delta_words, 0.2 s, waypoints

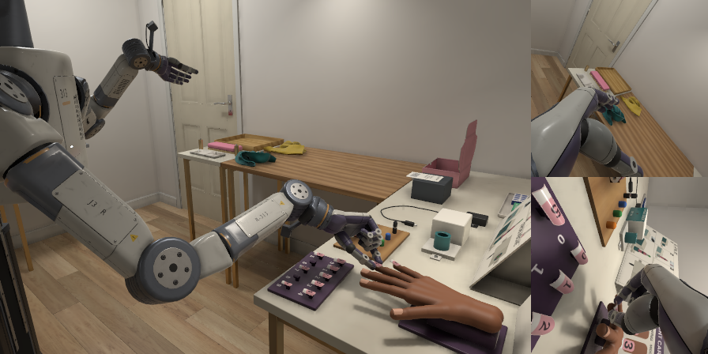R 229 402 673, 52 62 -59, 76 -2 65, 2, tips 15 34 125, 16 59 126, 6 44 73, -10 40 65, -21 39 58. L -268 3 1318, 87 34 35, 39 -6 -92, 96, tips 15 12 123, 21 -106 124, 4 -106 125, -13 -107 122, -28 -104 102. Base. Camera 467, -1 29 96, 100 2 0

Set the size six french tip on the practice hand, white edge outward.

R right 0 open 6t499496500i500505500m500500500r500500500l500500500 B500500500
